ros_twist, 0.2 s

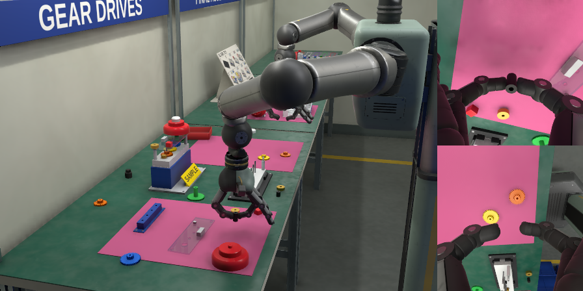R 380 -326 137, 0 0 -100, -100 0 0, 22, tips 0 -21 128, 23 103 129, 0 19 131, -23 100 131. L 400 318 43, 1 0 -100, 95 31 1, 8, tips 0 15 128, 23 -89 139, 0 -10 130, -23 -90 139. Base. Camera 114 1469 642, 26 -91 -32, -96 -27 -1

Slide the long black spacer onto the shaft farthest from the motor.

right_twist: {linear: {x: 0.000, y: 0.000, z: 0.000}, angular: {x: 0.00, y: 0.00, z: 0.00}}
right_gripper: {position: 0.022}
right_thumb: {thumb_x: 0.000, thumb_y: 0.000, thumb_z: 0.000}
right_index: {index_x: 0.000, index_y: 0.000, index_z: 0.000}
right_middle: {middle_x: 0.000, middle_y: 0.000, middle_z: 0.000}
right_ring: {ring_x: 0.000, ring_y: 0.000, ring_z: 0.000}
left_twist: {linear: {x: 0.016, y: -0.217, z: 0.065}, angular: {x: 0.00, y: 0.00, z: 0.00}}
left_gripper: {position: 0.000}
left_thumb: {thumb_x: 0.000, thumb_y: 0.000, thumb_z: 0.000}
left_index: {index_x: 0.000, index_y: 0.025, index_z: 0.014}
left_middle: {middle_x: 0.000, middle_y: 0.000, middle_z: 0.000}
left_ring: {ring_x: 0.000, ring_y: 0.025, ring_z: 0.013}
cmd_vel: {linear: {x: 0.000, y: 0.000}, angular: {z: 0.00}}
